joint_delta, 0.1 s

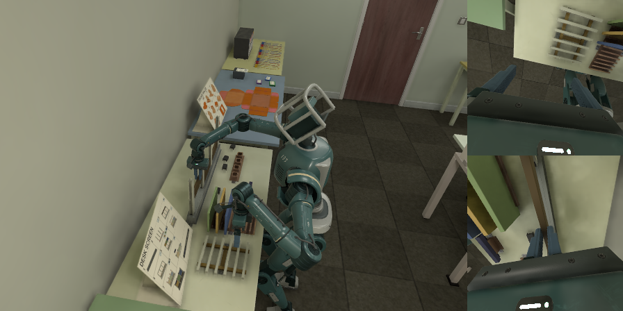R joints 92 14 -100 67 -85 82 -38, 555 -65 189, 0 0 -100, 100 0 0, 11. L joints 107 98 -77 125 106 -115 30, 269 420 353, 0 0 -100, 0 -100 0, 110. Torso joints 375. Base. Camera 203 1287 1342, 10 -81 -58, -99 -16 5

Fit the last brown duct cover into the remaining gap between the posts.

R461493485486477462496489 B500500500
